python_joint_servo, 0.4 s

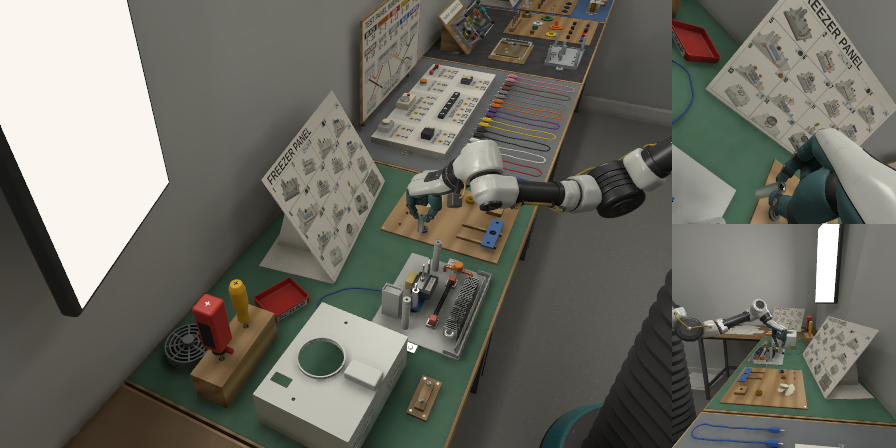R joints 23 20 84 -13 -81 38, 519 -465 116, -6 -14 -99, 71 -71 6, 2, tips 15 34 124, 16 58 126, 7 45 63, -10 42 56, -22 41 51. Torso joints 448. Base. Camera 994 415 927, -22 -73 -64, -95 32 -3
arm.servo_j([0.405, 0.356, 1.463, -0.221, -1.410, 0.660])
arm.gripper.move(0.002)
arm.move_thumb(0.015, 0.034, 0.124)
arm.move_index(0.016, 0.058, 0.126)
arm.move_middle(0.007, 0.045, 0.063)
arm.move_ring(-0.010, 0.042, 0.056)
arm.move_little(-0.022, 0.041, 0.051)
torso.move(0.448)
base.move(0.000, 0.000, 0.000)

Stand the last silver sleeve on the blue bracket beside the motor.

arm.servo_j([0.490, 0.118, 1.478, -0.451, -1.507, 0.623])
arm.gripper.move(0.000)
arm.move_thumb(0.016, 0.042, 0.122)
arm.move_index(0.017, 0.050, 0.122)
arm.move_little(-0.021, 0.041, 0.051)
